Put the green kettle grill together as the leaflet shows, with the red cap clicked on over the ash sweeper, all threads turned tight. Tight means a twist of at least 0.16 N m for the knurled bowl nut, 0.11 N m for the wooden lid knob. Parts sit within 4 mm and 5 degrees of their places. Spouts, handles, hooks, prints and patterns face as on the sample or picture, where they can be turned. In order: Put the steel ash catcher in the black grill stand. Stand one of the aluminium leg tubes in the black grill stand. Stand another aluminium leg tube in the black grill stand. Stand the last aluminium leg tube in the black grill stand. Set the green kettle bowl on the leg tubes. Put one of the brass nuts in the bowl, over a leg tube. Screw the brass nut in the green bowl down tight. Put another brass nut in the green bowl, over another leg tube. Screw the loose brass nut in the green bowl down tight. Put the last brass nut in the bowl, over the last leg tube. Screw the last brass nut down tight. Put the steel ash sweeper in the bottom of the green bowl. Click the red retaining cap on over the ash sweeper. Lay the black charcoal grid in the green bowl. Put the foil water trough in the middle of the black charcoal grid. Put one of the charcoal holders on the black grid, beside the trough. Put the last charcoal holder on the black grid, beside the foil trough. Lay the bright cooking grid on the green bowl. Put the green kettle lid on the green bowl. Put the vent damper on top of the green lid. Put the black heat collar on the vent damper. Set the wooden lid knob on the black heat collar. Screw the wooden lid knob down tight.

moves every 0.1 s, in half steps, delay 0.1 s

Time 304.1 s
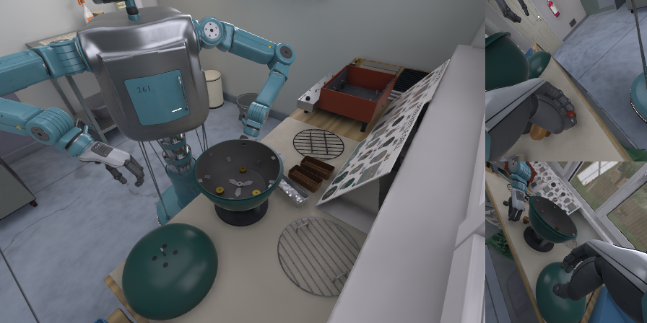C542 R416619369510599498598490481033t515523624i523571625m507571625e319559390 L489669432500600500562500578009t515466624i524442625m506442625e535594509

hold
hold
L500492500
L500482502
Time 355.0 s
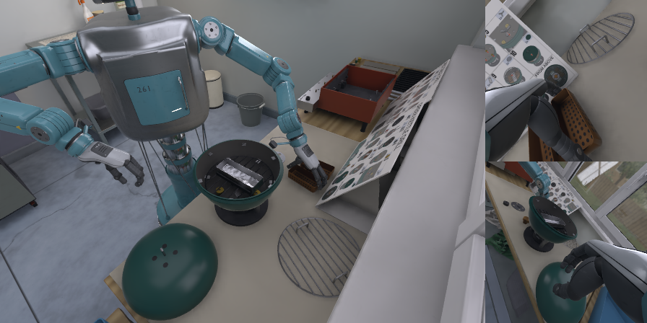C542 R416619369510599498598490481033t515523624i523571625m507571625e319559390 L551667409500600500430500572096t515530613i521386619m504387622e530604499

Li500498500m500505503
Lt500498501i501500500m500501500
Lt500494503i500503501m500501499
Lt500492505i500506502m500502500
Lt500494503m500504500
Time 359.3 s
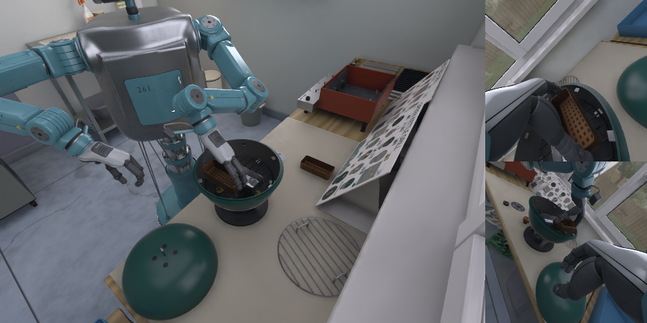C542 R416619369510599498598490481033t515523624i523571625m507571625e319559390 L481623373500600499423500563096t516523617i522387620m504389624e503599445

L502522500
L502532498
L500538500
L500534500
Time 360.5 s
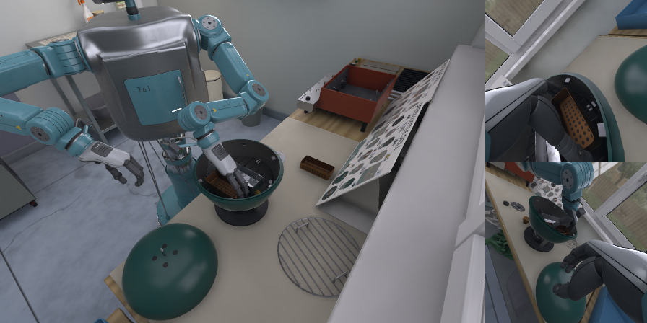C542 R416619369510599498598490481033t515523624i523571625m507571625e319559390 L481634374500600499423500563096t515523617i522386619m504387624e503604448

Lt500503498i500498499m500499498
Lt497505496i500495496m500494495
Lt499506496i499495496m500491493
Lt500503498
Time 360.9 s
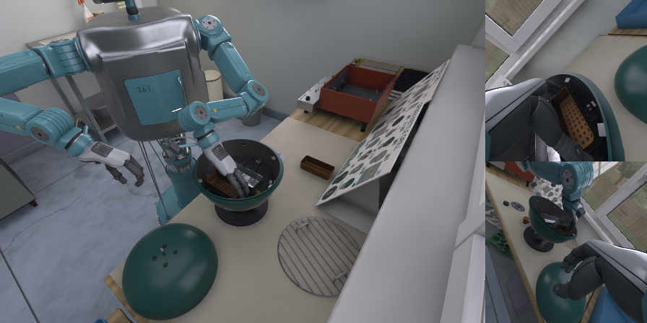C542 R416619369510599498598490481033t515523624i523571625m507571625e319559390 L481634374500600499423500563096t515529613i522382616m504383620e503604448

Lt501499501i500498499m500497497
Lt500497502
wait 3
R500490500 L500492500
R500476500 L500482500
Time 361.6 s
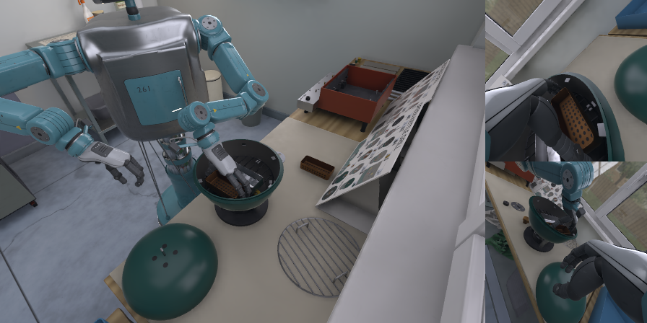C542 R416619369510599498598490481033t515523624i523571625m507571625e319558390 L481634374500600499423500563096t515528614i522379614m504379615e503603448

R500454498 L500464498500504500500
R500438498 L500448498500508500500
R498436500 L499432494500516500500
R498444500e497474505 L498428490502526500500
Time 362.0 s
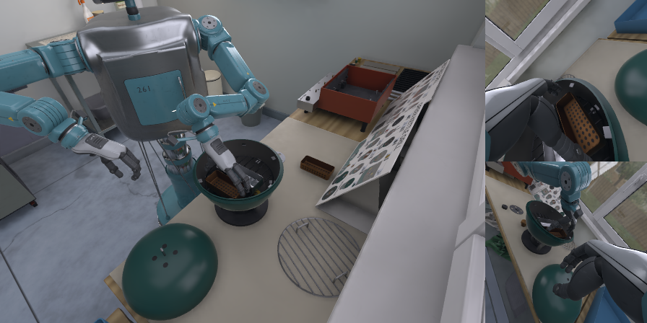C542 R416611368510599498598490481033t515523624i523571625m507571625e318556390 L481627373500600499425500566096t515528614i522379614m504379615e504601447

R500460498 L496432484502530500500e515458486
R502478498 L496444482500528500500e514462489
R500492500 L499462486500518500500
L500480490500510500500
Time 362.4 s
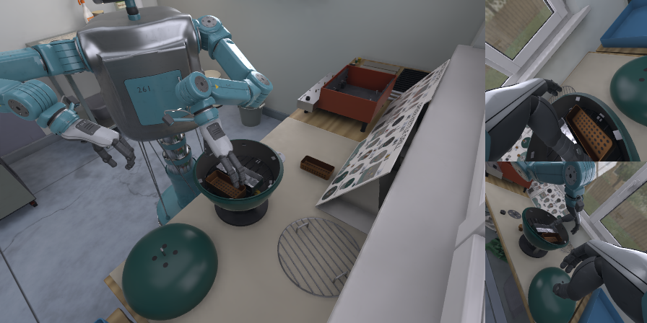C542 R416602368510599498598490481033t515523624i523571625m507571625e318552391 L480613370500600500440500580096t515528614i522379614m504379615e507592444

L501492496
L500496498
hold
L500500500
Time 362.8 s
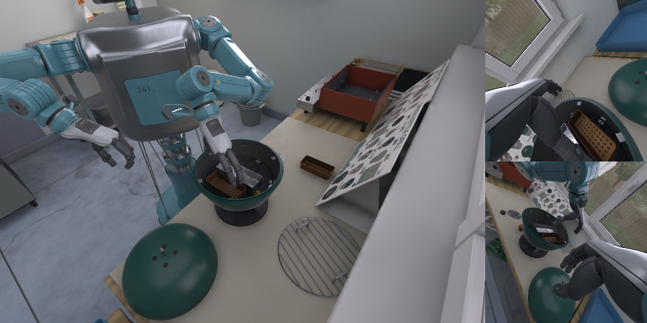C542 R416602368510599498598490481033t515523624i523571625m507571625e318552391 L480611369500600500442500582096t515528614i522379614m504379615e507591443

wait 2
B501500501
B502499506
B504498516
B507498528
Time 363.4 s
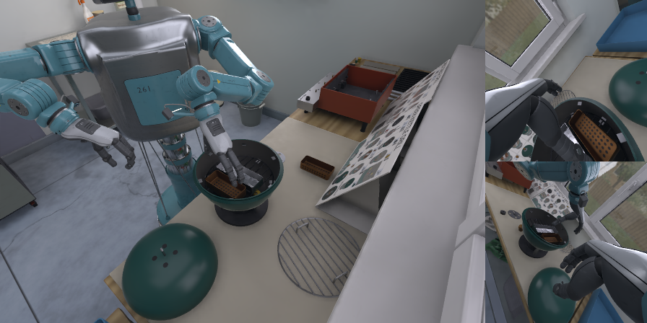C542 R417602368510599498598490481033t515523624i523571625m507571625e319552390 L481611369500600500441500581096t515528614i522379614m504379615e507591444

B510498539
B513497548
B516496557
B518496564
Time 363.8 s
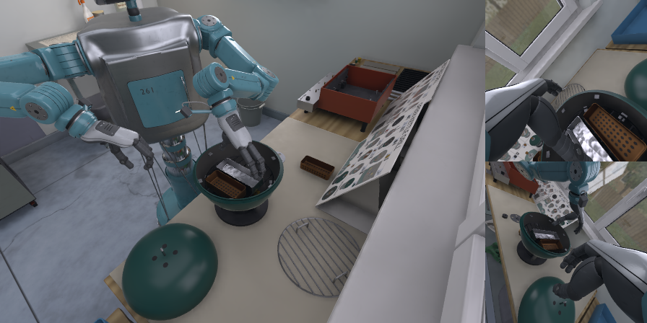C542 R431602366510599499599490492033t515523624i523571625m507571625e331552377 L495611375500600500433500574096t515528614i522379614m504379615e513591451

B519496570
B520496575
B521495577
B521495578
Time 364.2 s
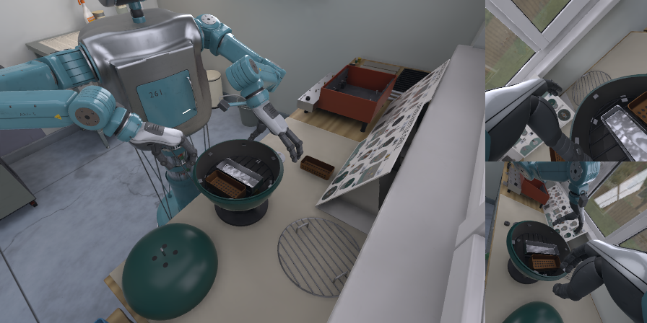C542 R459602366510600501599490513033t515523624i523571625m507571625e359552356 L519611388500600500419500558096t515528614i522379614m504379615e521591466

B520495576
B520496573
R500498502 B519496569
B517496563
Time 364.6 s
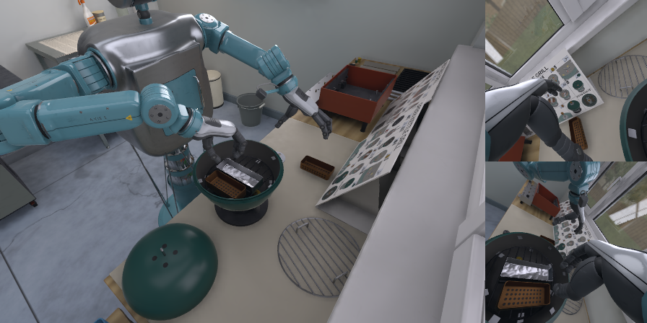C542 R492602374509600504592490538033t515523624i523571625m507571625e402552338 L545611411500600500407500536096t515528614i522379614m504379615e526591489

B514497555
B512497546
B510498536
B507498526
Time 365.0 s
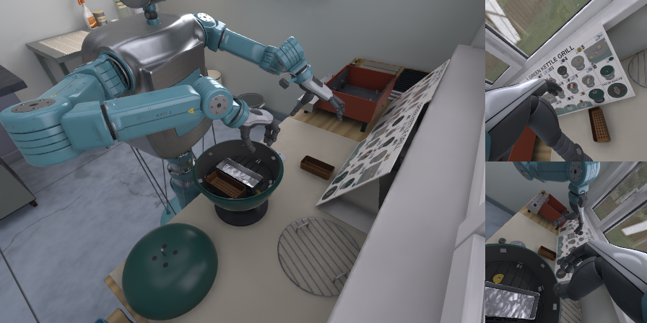C542 R509602383508600505585490551033t515523624i523571625m507571625e421552334 L556611427500600500402500522096t515528614i522379614m504379615e526591499

B504499514
hold
hold
hold
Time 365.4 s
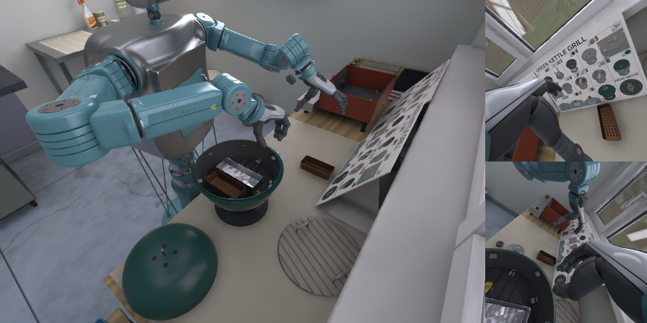C542 R515602386508600505583490555033t515523624i523571625m507571625e430552333 L560611432500600500401500517096t515528614i522379614m504379615e526591503

hold
hold
R507492496 L502512498500504500500t500502499i500498499m500498499
R519482492 L503528495500508500500
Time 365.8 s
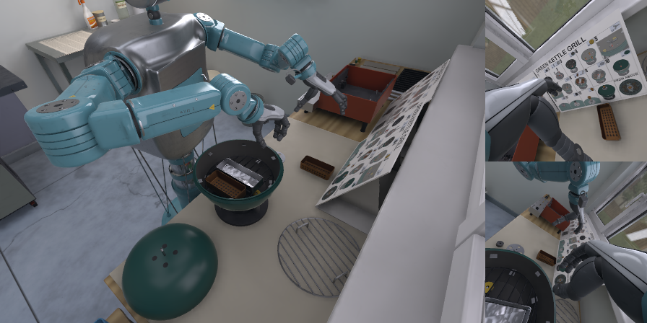C542 R515601386508599505583490555033t515523624i523571625m507571625e430552333 L559612432500600500402500518096t515528614i522379614m504378615e526592503

R538466485 L508556492500518500500
R551452480 L512580489500526500500
R558446476 L513596487500534500500
R558446475 L513600487500538500500
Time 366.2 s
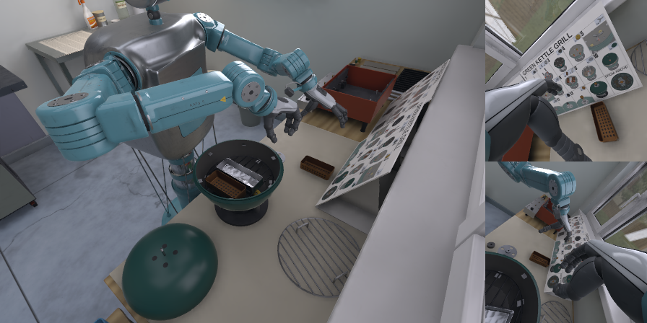C542 R525592382508600506583490555033t515523624i523571625m507571625e436549336 L562627430500600501406500534096t515530613i522377613m504377615e523598507

R548456479 L511598487498538500500
R536466486 L509592488498534500500e488524517
R521480491 L508576490500526498500
R511490495 L507560494500520498500
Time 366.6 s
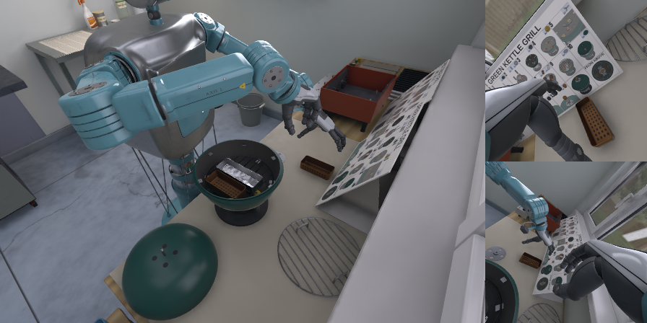C542 R532585379508600506583490555033t515523624i523571625m507571625e441548339 L564644427500600500416499554096t515530613i522377613m504377615e521603510

R503498497 L503540495498512500500
L503522497498506500500
R500500500 L502508498
hold
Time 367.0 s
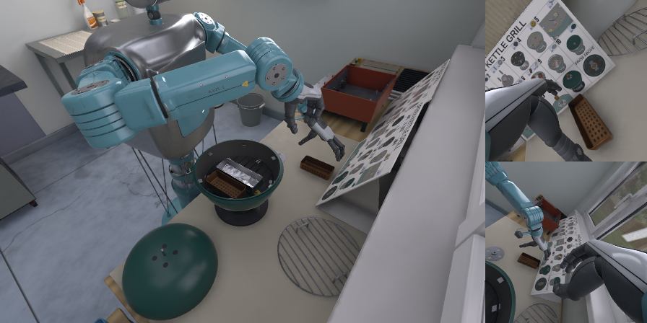C542 R533585378508599506583490555033t515523624i523571625m507571625e443548339 L565651426500600500421500561096t515530613i522377613m504377615e520605510

hold
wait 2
L500504500
L500510498
L498520492500502500500
